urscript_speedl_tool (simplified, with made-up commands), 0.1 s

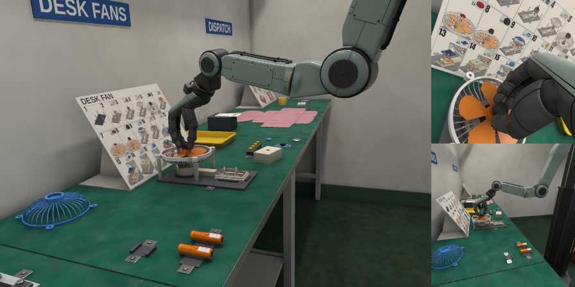R -106 249 984, 0 100 -1, -74 0 67, 19, tips 18 37 149, 31 74 150, 8 76 150, -13 51 67. Base. Camera 1156, -1 25 97, 100 6 0

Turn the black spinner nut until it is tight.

speedl(in_tool([0.000, 0.000, 0.000, 0.02, 0.00, 1.07]), a=5)
rq_move(247)
set_thumb([0.000, 0.000, 0.000])
set_index([0.000, 0.000, 0.000])
set_middle([0.000, 0.000, 0.000])
set_ring([0.000, 0.000, 0.000])
set_base([0.000, 0.000, 0.00])
